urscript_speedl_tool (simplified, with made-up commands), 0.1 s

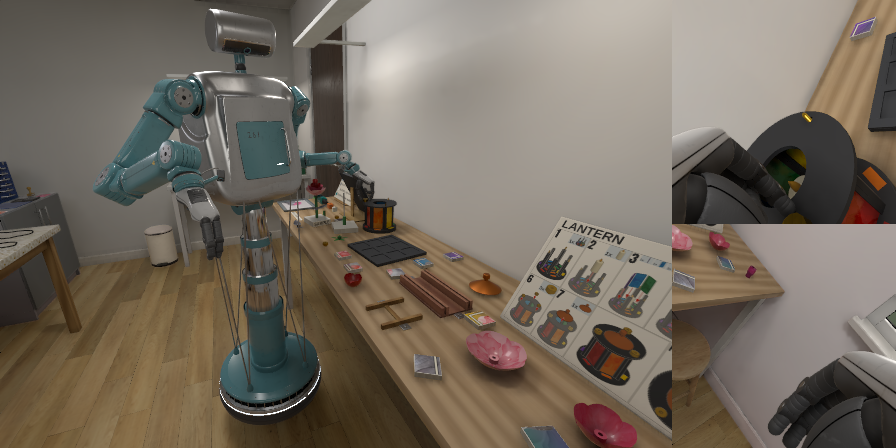R -282 257 632, 0 100 0, 58 0 -82, 30, tips 15 25 124, 21 69 125, 4 70 126. L 136 348 1466, 0 100 0, -98 0 22, 15, tips 15 -25 124, 15 -68 126, 6 -43 74. Base. Camera 499, -1 31 95, 100 3 0

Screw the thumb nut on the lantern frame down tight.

right: speedl(in_tool([0.000, 0.000, 0.000, 0.00, 0.00, 0.00]), a=5)
right: rq_move(176)
right: set_thumb([0.000, 0.000, 0.000])
right: set_index([0.000, 0.000, 0.000])
right: set_middle([0.000, 0.000, 0.000])
left: speedl(in_tool([-0.008, 0.009, 0.010, 0.00, 0.00, 0.00]), a=5)
left: rq_move(215)
left: set_thumb([0.000, 0.000, 0.000])
left: set_index([0.000, 0.000, 0.000])
left: set_middle([0.000, 0.000, 0.000])
set_base([0.000, 0.000, 0.00])
